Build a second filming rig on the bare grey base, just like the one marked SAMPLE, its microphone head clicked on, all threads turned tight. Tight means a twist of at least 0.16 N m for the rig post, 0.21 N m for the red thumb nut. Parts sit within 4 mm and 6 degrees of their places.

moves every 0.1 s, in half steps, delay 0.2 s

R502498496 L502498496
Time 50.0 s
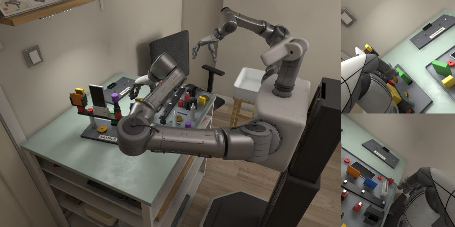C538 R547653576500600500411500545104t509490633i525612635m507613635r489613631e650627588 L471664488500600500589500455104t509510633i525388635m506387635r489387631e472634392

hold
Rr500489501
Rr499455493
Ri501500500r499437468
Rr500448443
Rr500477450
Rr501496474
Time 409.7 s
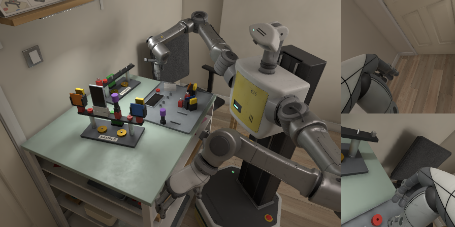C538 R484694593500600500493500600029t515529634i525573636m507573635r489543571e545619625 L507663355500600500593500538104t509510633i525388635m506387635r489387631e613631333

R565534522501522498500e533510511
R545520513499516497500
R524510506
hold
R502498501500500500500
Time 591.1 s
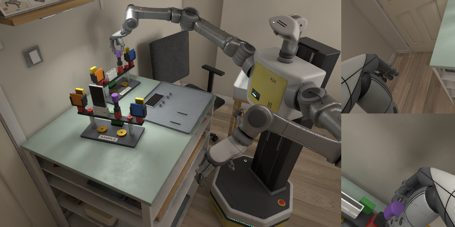C538 R419658607499600501410499544024t515530634i525570635m507570635r489547560e528610616 L537663381500600500592500538104t509510633i525388635m506387635r489387631e643631359

Rt499525491
R503498499t499525491
R503508499t499525491
R503516499t499519494i499490497m499490496
R504512500t500507499i500497499m500497499
R504504500t500499500i500501500m500501500
hold
Ri499501500m500501500
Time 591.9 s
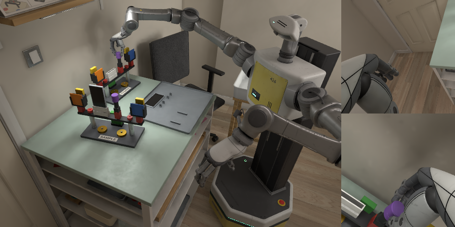C538 R419660607499600501410499544025t515529634i526570635m507570636r489547560e528611616 L537664381500600500592500538104t509510633i525388635m506387635r489387631e643631359

Rt500499500i500501500m500501500
Rt500498500i500503500m500503500
Rt499494500i500507500m500508500r500498503
Rt499493500i500509500m500509500r500497507
Ri500506500r500497507
Rm500502500r500499506
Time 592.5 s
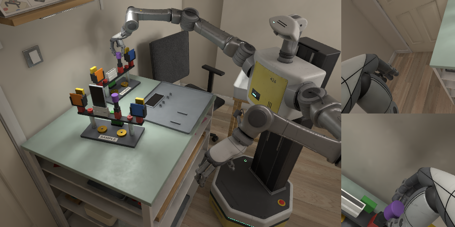C538 R419660607499600501410499544040t514523634i525578635m507579636r489545563e528611616 L537663381500600500592500538104t509510633i525388635m506387635r489387631e643631359

Rr500500504
Rr500500503
hold
Rr500500501
hold
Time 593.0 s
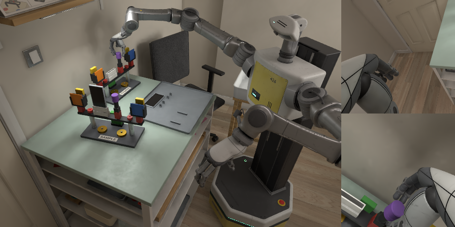C538 R419660607499600501410499544045t514520634i525581635m507581636r489544571e528611616 L537663381500600500592500538104t509510633i525388635m506387635r489387631e643631359

hold
R503480499
R503462499
R503456499
R503460499
R503476499
R503490499
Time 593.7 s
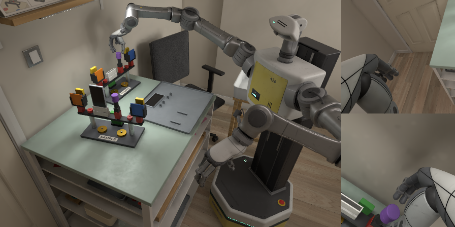C538 R419654607499600501410499544045t514520634i525581635m507581636r489544571e527609615 L537663381500600500592500538104t509510633i525388635m506387635r489387631e643631359

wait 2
Rt500499500i500502500m500499499
Rt499493501i499510502m499489494
Rt497482502i495520502m498476478
Rt496475500i494525500m499469458
Rt497478498i494520497m501479454
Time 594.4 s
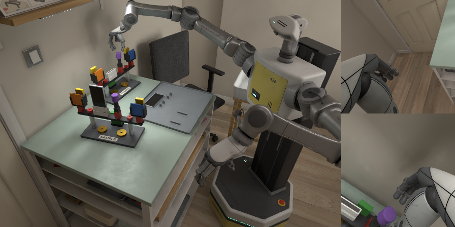C538 R419652607499600501410499544049t513516635i525588637m506574631r489544571e527609614 L537663381500600500592500538104t509510633i525388635m506387635r489387631e643631359

Ri495511497m501491474
Rm501498491
Rm500500496
Rm500501496
R508496498499506502500
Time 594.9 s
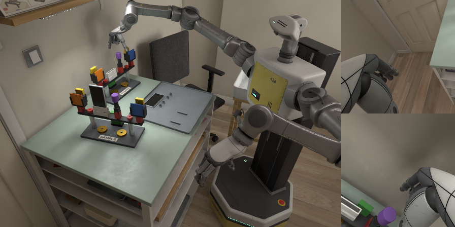C538 R419652607499600501410499544073t509490633i516612634m507546584r489544571e527609615 L537663381500600500592500538104t509510633i525388635m506387635r489387631e643631359

R515492494499518502500
R525490488500534500500t501505501i500497501
R535490483501548498500t501507501i500493501
R542492477501560498500i500490501
R547498476500568500500t501504500i500495500e485472457
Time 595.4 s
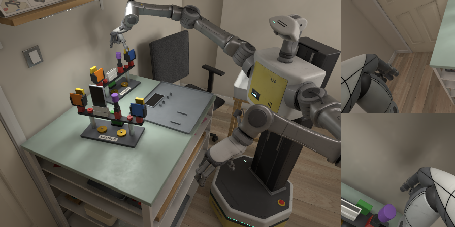C538 R422651605499600501419499559070t509493634i516611635m506547580r489544571e528605613 L537663381500600500592500538104t509510633i525388635m506387635r489387631e643631359

R547506476503570499500t501503500i500496500e480480453
R549512477501570498500t501503500e474492452
R549522477501570498500t499500500i500499500
R547526476501570498500t500507501i500492501m500500498r500500499
R547532476499570497500t500500499i500499500m501500500r500500501
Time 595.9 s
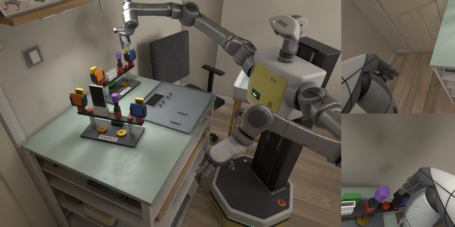C538 R434653599499600501469499595058t510500634i516601636m506547580r489544571e525601604 L537664381500600500592500538104t509510633i525388635m506387635r489387631e643631359

R549538477499570497500t500502500i500498500
R548542479499570497500t500511500i501488500m500500498r500500498
R547546476499570497500t500502500i500499500m499500500r500499500
R548552479499572497500t500497499i500506499
R548556479499570497500r500500501e479530477
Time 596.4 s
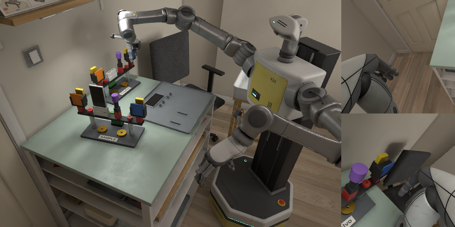C538 R446662593500600501532499595046t511508635i517591636m507547579r489544570e518607597 L537664381500600500592500538104t509510633i525388635m506387635r489387631e643631359

R548558479498570499500e485522482
R549558477498570499500t500499500i500501500e488526493
R549562477498570499500
R548564479498572499500
R548566479496570498500
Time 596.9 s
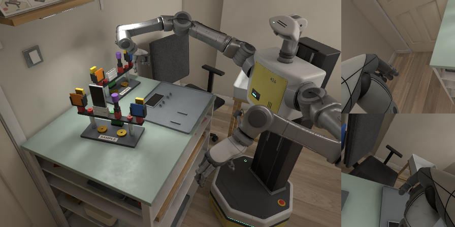C538 R458678587500600502582499557056t511502633i516600635m506547580r489543571e516614597 L537664381500600500592500538104t509510633i525388635m506387635r489387631e643631359

R548568479496570498500
R549568477498570499500
R548568479497572501500
R547564478496570500500e523522549
R545558481496564500500
